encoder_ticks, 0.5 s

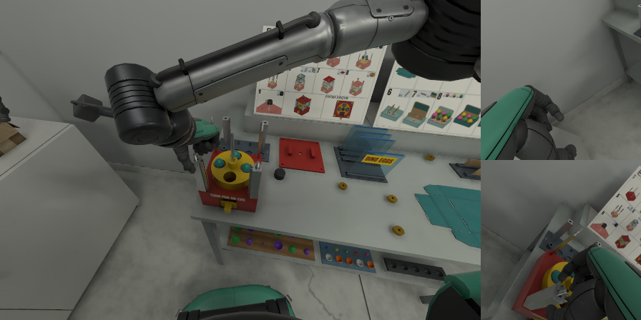R joints 121 10 -103 112 77 -91 119, 408 60 998, -2 0 -100, 95 -31 -2, 23, tips 15 20 124, 15 74 125, 6 43 73, -10 40 65, -22 39 59. L joints 103 95 -75 106 97 -73 -3, 453 440 1088, 0 0 -100, -97 25 0, 24, tips 15 -20 124, 15 -74 125, 7 -43 74, -10 -40 66, -21 -39 59. Torso joints 244. Base. Head -6 41. Camera 137 -9 1294, 66 -8 -75, -11 -99 1
3422,2159,880,3318,2924,1011,3398,23,15,20,124,15,74,125,6,43,73,-10,40,65,-22,39,59,3218,3126,1192,3250,3153,1217,2017,24,15,-20,124,15,-74,125,7,-43,74,-10,-40,66,-21,-39,59,244,0,0,2048,1979,2519

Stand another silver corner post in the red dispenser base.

3483,2237,933,3343,2984,988,3313,23,15,20,124,15,73,125,6,44,74,-10,40,66,-22,39,59,3195,3050,1180,3297,3084,1257,2142,23,15,-20,124,16,-73,125,7,-43,74,-10,-40,66,-22,-40,59,245,0,0,2048,1980,2519
